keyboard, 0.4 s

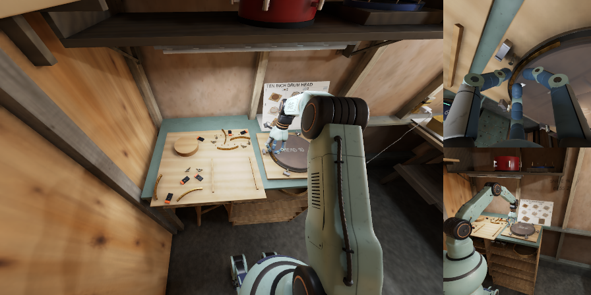R 290 643 524, -6 98 -18, 99 9 14, 21, tips 0 -19 146, 16 10 146, -16 9 146. Base. Head -5 50. Camera 707, 0 77 64, 100 0 0

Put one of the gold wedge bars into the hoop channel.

> r22
